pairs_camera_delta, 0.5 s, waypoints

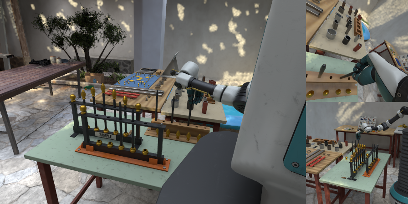R 218 -2 998, -3 92 38, 60 -29 75, 2, tips 15 36 124, 21 56 125, 4 52 125, -13 49 122, -28 51 110. Base. Camera 585, 4 -93 -38

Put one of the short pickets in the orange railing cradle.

position x=+0 y=-8 z=-3 rotation rx=-0.5 ry=-0.2 rz=+0.3 grip=-2 thumb thumb_x=+0 thumb_y=+9 thumb_z=-2 index index_x=-1 index_y=-7 index_z=-3 middle middle_x=+1 middle_y=-4 middle_z=-1 ring ring_x=+0 ring_y=-2 ring_z=+0 little little_x=+0 little_y=-2 little_z=+0 | base forward=+0 left=+0 turn_left=+0.0
